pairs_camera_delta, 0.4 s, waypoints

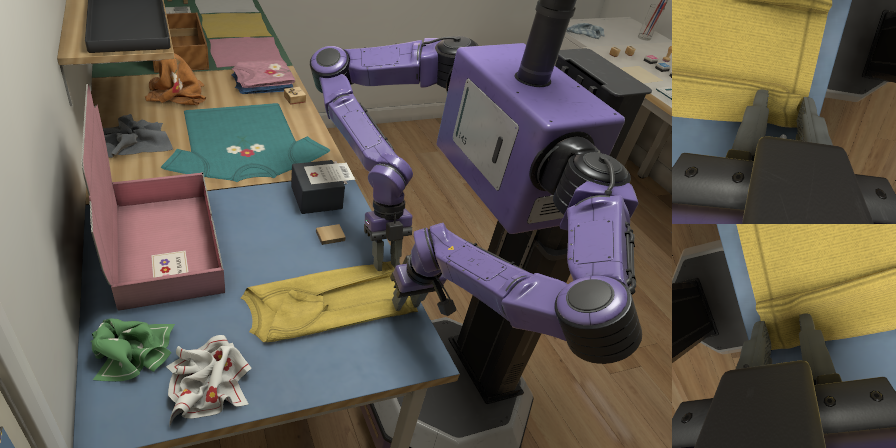R 114 87 1272, 0 90 43, -95 13 -27, 31. L 149 162 1187, -15 57 81, 95 -13 27, 31. Base. Camera 896, 7 -76 -64

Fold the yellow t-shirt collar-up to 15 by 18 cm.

R: position x=-2 y=+1 z=+1 rotation rx=+0.3 ry=+0.1 rz=+0.0 grip=-4 | L: position x=-1 y=+3 z=+1 rotation rx=+0.0 ry=+0.0 rz=-0.1 grip=-4 | base forward=+0 left=+0 turn_left=+0.0
